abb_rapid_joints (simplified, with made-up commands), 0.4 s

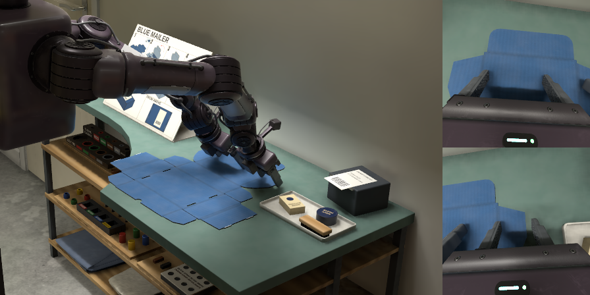R joints 82 20 -122 62 -29 -14 137, 700 -139 21, 57 6 -82, 0 -100 -7, 55. L joints 78 2 -119 49 -35 -22 140, 702 26 18, 63 0 -78, 0 -100 0, 100. Torso joints 782. Base. Camera -607 -1423 901, 60 69 -40, 76 -65 3
T_ROB_R: MoveAbsJ [82.3,19.6,-122.0,61.7,-29.2,-14.4,136.9], v10, fine, tool0;
T_ROB_R: g_MoveTo 55.3;
T_ROB_L: MoveAbsJ [77.7,1.5,-119.2,49.1,-35.3,-22.3,140.4], v10, fine, tool0;
T_ROB_L: g_MoveTo 99.9;
Set_torso [782.5];
Set_base [0.0,0.0,0.0];

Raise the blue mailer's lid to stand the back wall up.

T_ROB_R: MoveAbsJ [81.3,17.7,-121.2,60.2,-29.8,-14.9,137.1], v40, fine, tool0;
T_ROB_L: MoveAbsJ [76.7,0.9,-119.4,47.2,-35.0,-20.9,139.7], v20, fine, tool0;
T_ROB_L: g_MoveTo 100.0;
Set_base [0.2,0.1,0.0];
